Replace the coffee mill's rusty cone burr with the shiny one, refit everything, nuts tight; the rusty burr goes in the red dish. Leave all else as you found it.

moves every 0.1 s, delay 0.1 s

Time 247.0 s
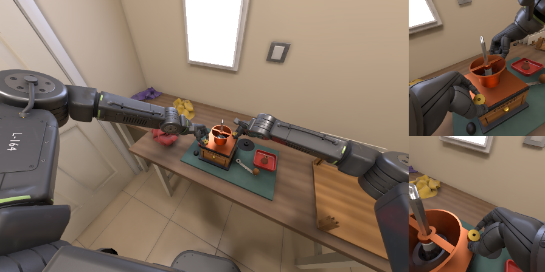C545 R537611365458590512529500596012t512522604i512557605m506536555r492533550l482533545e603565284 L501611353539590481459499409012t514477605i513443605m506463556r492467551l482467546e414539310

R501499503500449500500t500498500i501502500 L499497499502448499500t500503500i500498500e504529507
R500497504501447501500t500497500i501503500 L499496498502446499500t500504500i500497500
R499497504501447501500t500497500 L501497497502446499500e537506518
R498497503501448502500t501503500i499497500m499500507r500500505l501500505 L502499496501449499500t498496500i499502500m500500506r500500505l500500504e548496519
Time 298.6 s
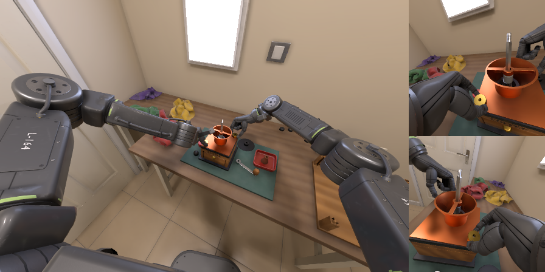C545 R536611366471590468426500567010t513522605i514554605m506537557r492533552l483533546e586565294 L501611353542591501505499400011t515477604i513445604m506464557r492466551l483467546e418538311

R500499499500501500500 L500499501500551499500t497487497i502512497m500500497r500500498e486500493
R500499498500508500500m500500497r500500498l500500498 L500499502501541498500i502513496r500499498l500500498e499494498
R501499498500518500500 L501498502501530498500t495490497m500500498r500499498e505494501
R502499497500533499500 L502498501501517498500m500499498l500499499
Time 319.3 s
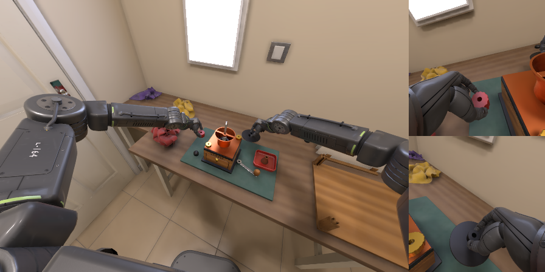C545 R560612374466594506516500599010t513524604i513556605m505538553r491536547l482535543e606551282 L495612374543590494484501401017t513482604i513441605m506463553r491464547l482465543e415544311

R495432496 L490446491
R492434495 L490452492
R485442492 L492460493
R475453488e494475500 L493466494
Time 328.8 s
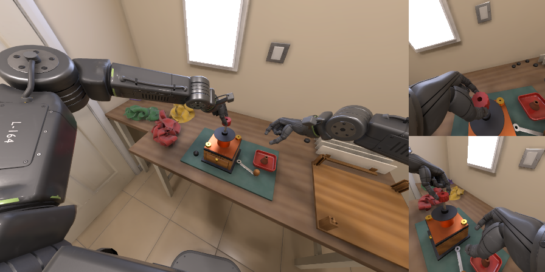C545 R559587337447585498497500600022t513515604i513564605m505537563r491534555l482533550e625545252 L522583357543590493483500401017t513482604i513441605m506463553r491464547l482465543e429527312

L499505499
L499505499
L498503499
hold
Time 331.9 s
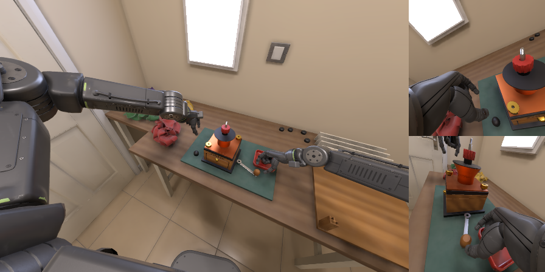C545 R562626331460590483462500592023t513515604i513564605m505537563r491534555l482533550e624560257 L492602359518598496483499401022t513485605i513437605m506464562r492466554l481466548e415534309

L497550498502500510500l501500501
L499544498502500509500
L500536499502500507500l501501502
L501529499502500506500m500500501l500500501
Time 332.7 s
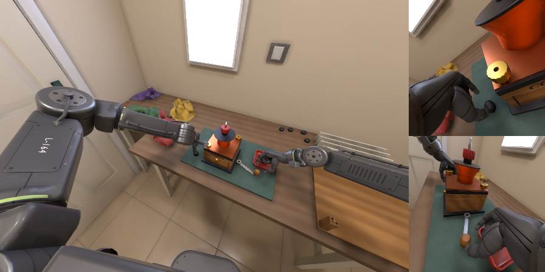C545 R562626331460590483462500592023t513515604i513564605m505537563r491534555l482533550e623560257 L490628359500600500483500401022t513485605i513437605m506464563r492466555l482467550e423547315

hold
hold
R497505498
R495511497
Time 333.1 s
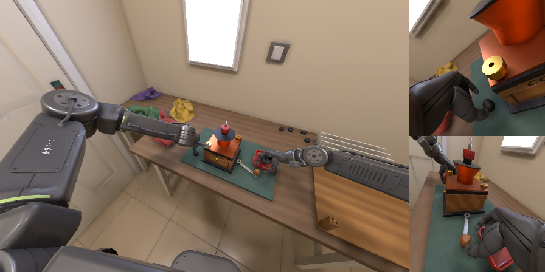C545 R562626331460590483462500592023t513515604i513564605m505537563r491534555l482533550e623560257 L490628359500600500483500401022t513485605i513437605m506464563r492466555l482467550e423548315

R492517496
R492519496
R492516497
R494511497
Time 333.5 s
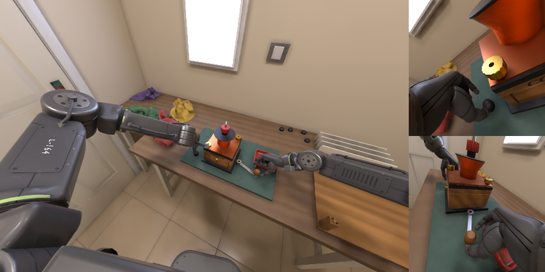C545 R560633330460590483462500592023t513515604i513564605m505537563r491534555l482533550e622562259 L490628359500600500483500401022t513485605i513437605m506464563r492466555l482467550e423548315

hold
hold
R499500499
Rt500503500i500497500
Rt500508500i500492500
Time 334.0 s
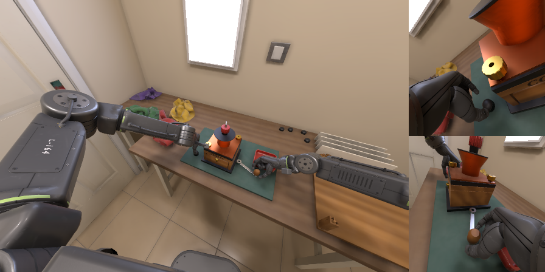C545 R559634330460590483462500592022t513515604i513563605m505537563r491534555l482533550e622563259 L490628359500600500483500401022t513485605i513437605m506464563r492466555l482467550e423548315

hold
Rt500507499i500494499m500500499r500500499
Rt501514496i502487496m500500497r500500498l500500498
Rt502522493i503479493l501500498
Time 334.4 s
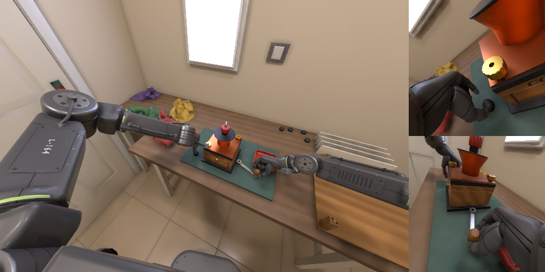C545 R559634330460590483462500592012t513522604i513556605m506537561r491534554l482533549e622563259 L490628359500600500483500401022t513485605i513437605m506464563r492466555l482467550e423548315

Rt502522493i503479492m500500497r500500498
Rt502522493i503478492m500500497r500500498l501501498
Rt502522492r500500498
Rm500500497r500500498l500500498
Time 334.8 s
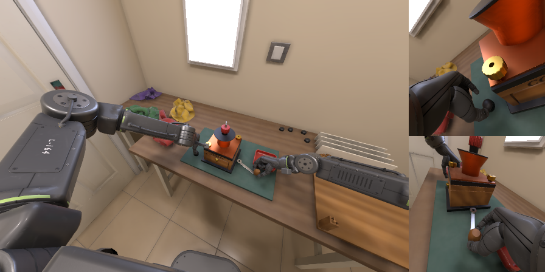C545 R559634330460590483462500592011t513523604i512555605m506537558r492534552l482534547e622563259 L490628359500600500483500401022t513485605i513437605m506464563r492466555l482467550e423548315

Rr500500498l500500498
hold
Rm500500498r500500498l500500498
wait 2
Rm500501498r500501498l500501499
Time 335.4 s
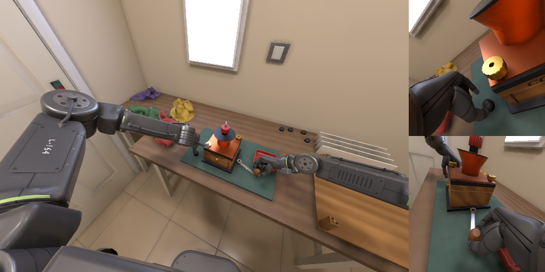C545 R559634330460590483462500592011t513523604i512556605m506538553r492534548l482534544e622563259 L490628359500600500483500401022t513485605i513437605m506464563r492466555l482467550e423548315

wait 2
R499498499
R499494499
R500489499e501492500
R500482499
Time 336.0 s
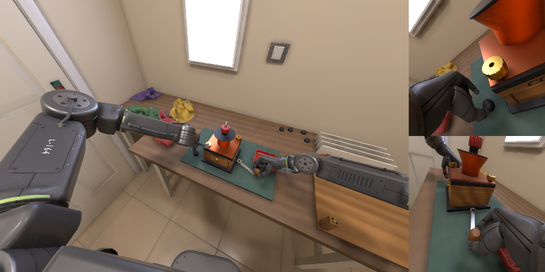C545 R559633330460590483462500592011t513523604i512556605m506538553r492535547l482535543e622562259 L490628359500600500483500401022t513485605i513437605m506464563r492466555l482467550e423548315

R499475499500499500500
R499466499500497500500
R499458499500495500500
R499448499500493501500
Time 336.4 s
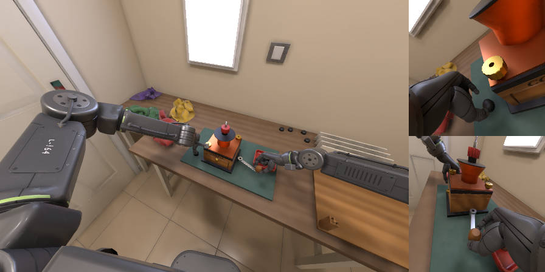C545 R559624330460590483460500592011t513524604i512556605m506538553r492535547l482535543e624558257 L490628359500600500483500401022t513485605i513437605m506464563r492466555l482467550e423548315

R499441500500492501500e503482497
R498435499500490501500e501480498
R499432500500490500500e499480502
R499432499499490501500e498481503
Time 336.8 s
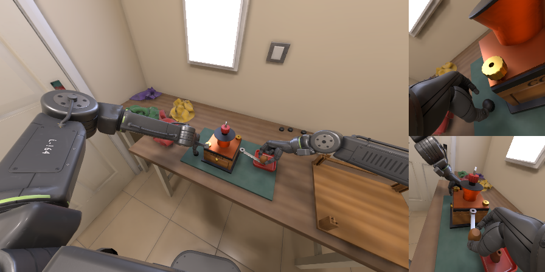C545 R559605330462590479451500587011t513524604i512556605m506538553r492535547l482535543e624551256 L490629359500600500483500401022t513485605i513437605m506464563r492466555l482467550e423548315

R498433500499490501500e496482507
R495441505499490501500e492482514
R491451511500490500500
R485466518500491500500
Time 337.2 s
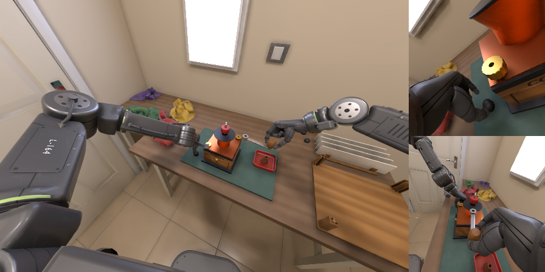C545 R558583331464589474441500581011t513524604i512556605m506538553r492535547l482535543e622545259 L490629359500600500483500401022t513485605i513437605m506464563r492466555l482467550e423548315

R481479524500493500500
R479490526500494501500
R480496525500495501500
R483499520500496501500
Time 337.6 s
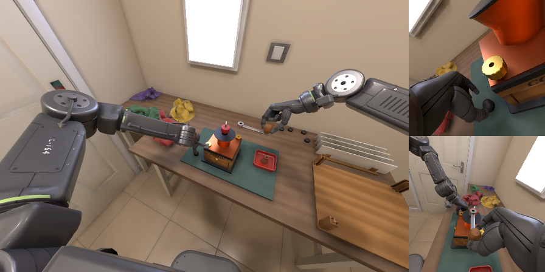C545 R552575339466589470434500575011t513524604i512556605m506538553r492535547l482535543e616543270 L490628359500600500483500401022t513485605i513437605m506464563r492466555l482467550e423548315

R487500515500497500500
R490500511
R492499509500499500500
R495499506501499500500
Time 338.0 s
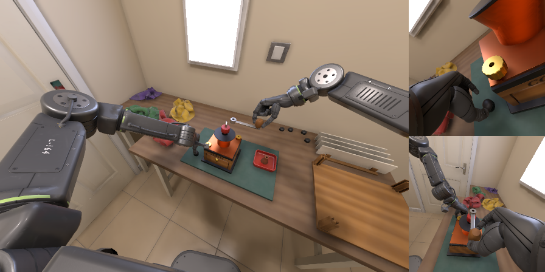C545 R548576345467589469432500573011t513524604i512556605m506538553r492535547l482535543e611543276 L490628359500600500483500401022t513485605i513437605m506464563r492466555l482467550e423548315

hold
hold
hold
hold
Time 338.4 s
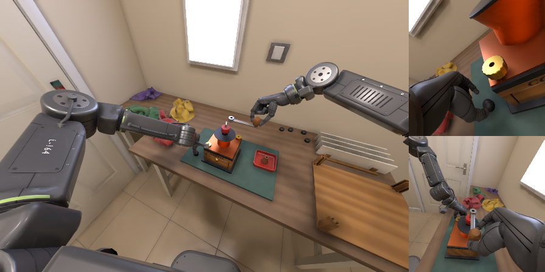C545 R547576346467589469431500572011t513524604i512556605m506538553r492535547l482535543e610543277 L490628359500600500483500401022t513485605i513437605m506464563r492466555l482467550e423548315

R497499499
R494500500
R491500502
R490500502
R491502502501500499500e494497506
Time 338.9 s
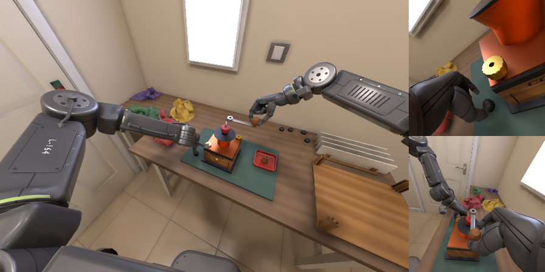C545 R545576347467589469431500572011t513524604i512556605m506538553r492535547l482535543e609543278 L490628359500600500483500401022t513485605i513437605m506464563r492466555l482467550e423548315

R493504501
Rt501521493i504477491r500501499
hold
hold
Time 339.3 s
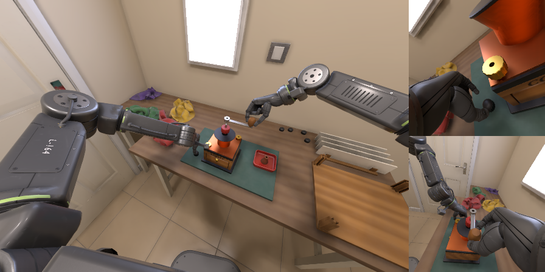C545 R543577347468590470431500572011t513523604i512556605m506538553r492535547l482535543e608543279 L490629359500600500483500401022t513485605i513437605m506464563r492466555l482467550e423548315

hold
R500500498
R499501498
R499502499
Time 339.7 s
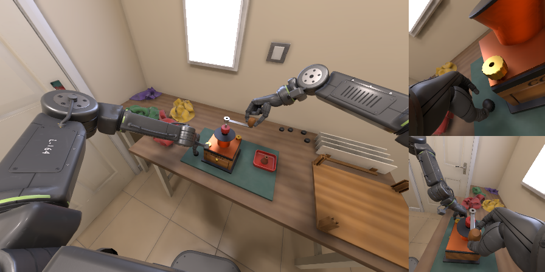C545 R543577347468590470431500572011t512523604i513555605m506538552r492535547l482535543e608543278 L490629359500600500483500401022t513485605i513437605m506464563r492466555l482467550e423548315

R500503499
R500503499
R500503499
R500503498
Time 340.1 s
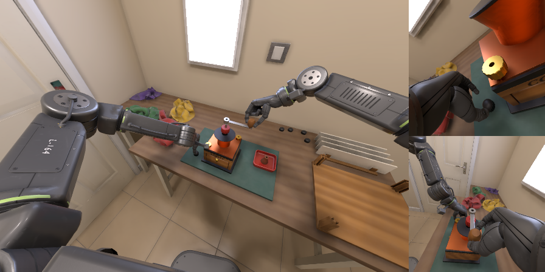C545 R543578347468590470431500572011t512523604i513555605m506538552r492535547l482535543e608544279 L490629359500600500483500401022t513485605i513437605m506464563r492466555l482467550e423548315

R500503498
R501503498
R501503498
R501503499
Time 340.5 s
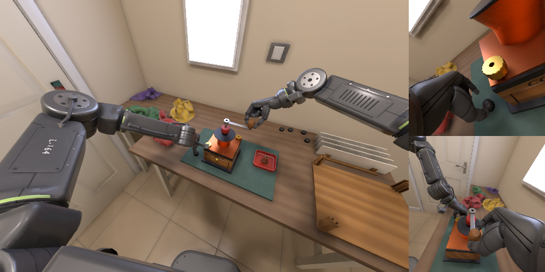C545 R544580347468590470431500572011t512523604i513555605m506538552r492535547l482535543e609544278 L490629359500600500483500401022t513485605i513437605m506464563r492466555l482467550e423548315

R500503499
R500503499
hold
R500502498
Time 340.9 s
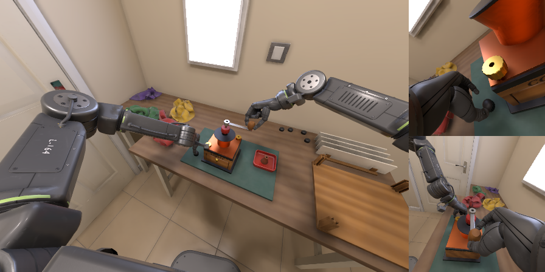C545 R544581347468590470431500572011t512523604i513555605m506538552r492535547l482535543e609545278 L490629359500600500483500401022t513485605i513437605m506464563r492466555l482467550e423548315

R500503498
R499503499
R499503499t503522492i504478491r500501500
R499503499
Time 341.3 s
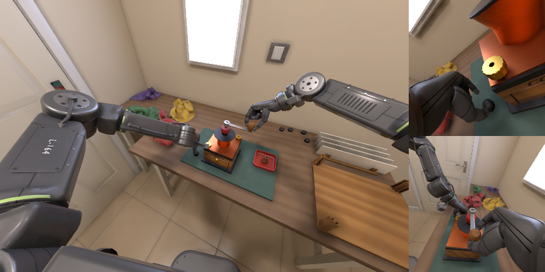C545 R544582347468590470431500572011t512523604i513555605m506538552r492536547l482535543e609546278 L490629359500600500483500401022t513485605i513437605m506464563r492466555l482467550e423548315

R499503499
hold
hold
hold
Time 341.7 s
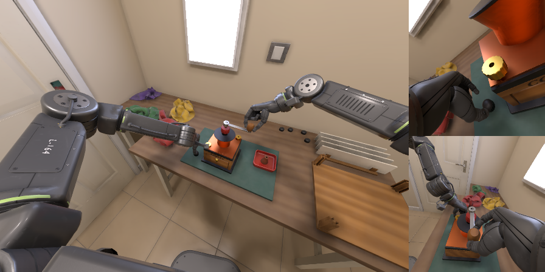C545 R544583347468590470431500573011t513523604i517555605m506538552r492536547l482535543e609546278 L490629359500600500483500401022t513485605i513437605m506464563r492466555l482467550e423548315

R499497498
R499494498t503523492i499479492
R499490498
R499488499
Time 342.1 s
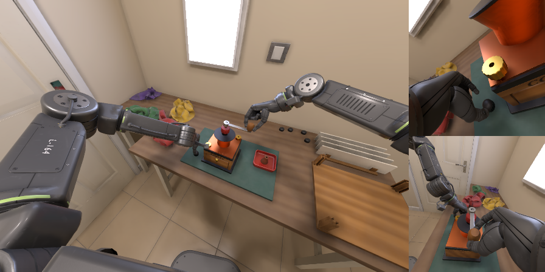C545 R544582347468590470431500573011t513523604i512555605m506538552r492536547l482535543e609546278 L490629359500600500483500401022t513485605i513437605m506464563r492466555l482467550e423548315

R499487499
R499487499
R499487499
R499488499
